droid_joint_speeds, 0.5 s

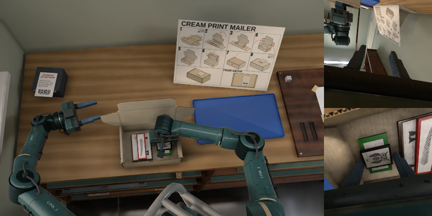R joints 66 10 -84 83 -113 89 -108, 442 17 26, 0 0 -100, 0 100 0, 67. L joints 81 50 -121 55 25 78 56, 558 269 157, 22 -97 -4, 98 22 0, 54. Torso joints 394. Base. Camera 63 62 1298, 39 -4 -92, -10 -100 0

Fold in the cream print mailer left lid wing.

[0.06, 0.02, 0.04, 0.07, 0.05, 0.06, 0.03, 0.36, 0.00, 0.00, 0.00, 0.01, 0.00, 0.00, 0.00, 0.51, 0.000, 0.000, 0.000, 0.000]
